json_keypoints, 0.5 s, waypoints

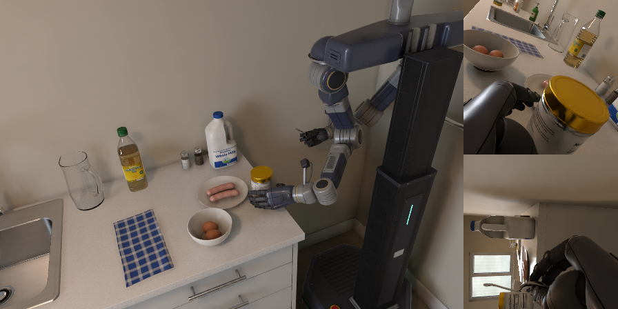R 341 117 51, -57 73 38, 60 68 -42, 0, tips 15 40 122, 23 53 124, 5 47 124, -10 43 56, -22 42 51. L 77 450 60, 88 9 -48, 7 -100 -6, 96, tips 15 12 123, 22 -104 125, 4 -106 125, -12 -107 122, -27 -101 104. Camera -809 856 877, 79 -26 -55, -36 -93 -8
{"right": {"points": [409.0, 29.3, 5.4, 335.0, 110.3, 55.1, 347.0, 123.9, 46.6], "thumb": [15.0, 40.2, 122.4], "index": [23.1, 53.4, 124.0], "middle": [5.2, 47.2, 123.6], "ring": [-10.3, 43.0, 55.9], "little": [-21.9, 41.8, 50.8]}, "left": {"points": [-28.2, 439.3, 117.2, 80.8, 392.0, 56.8, 72.9, 507.5, 63.5], "thumb": [15.5, 12.2, 122.6], "index": [21.5, -104.3, 124.7], "middle": [4.3, -105.9, 125.4], "ring": [-12.5, -107.1, 121.7], "little": [-27.3, -101.2, 103.9]}}

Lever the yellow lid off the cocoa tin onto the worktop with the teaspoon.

{"right": {"points": [407.8, 29.1, 3.5, 334.5, 109.7, 54.8, 346.4, 123.4, 46.5], "thumb": [11.5, 57.0, 115.3], "index": [21.5, 45.6, 120.5], "middle": [4.7, 35.7, 116.7], "ring": [-10.5, 42.2, 55.9], "little": [-21.4, 41.8, 50.7]}, "left": {"points": [-76.4, 431.2, 175.2, 33.9, 392.8, 111.1, 15.0, 507.1, 114.8], "thumb": [15.3, 12.3, 122.6], "index": [21.6, -106.2, 124.5], "middle": [4.4, -106.1, 125.4], "ring": [-12.4, -107.2, 121.5], "little": [-27.9, -104.0, 102.7]}}
